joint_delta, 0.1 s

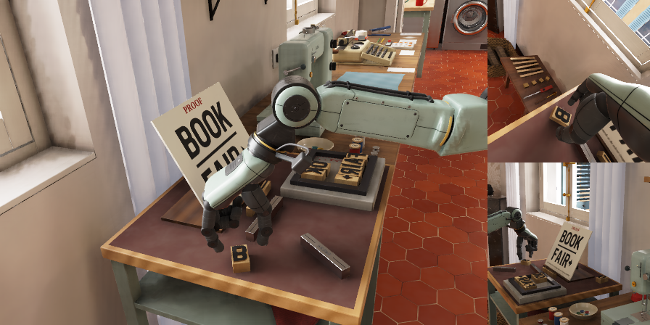R joints -8 7 96 3 -70 -6, 596 101 50, -8 -2 -100, 97 24 -9, 37, tips 19 17 148, 19 94 150, 8 53 89, -13 49 80. Torso joints 740. Base. Camera 452 657 484, 20 -88 -44, -98 -19 -6

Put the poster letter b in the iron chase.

R546507483630497304501t500500500i500500500m500500500r500500499 B500500500
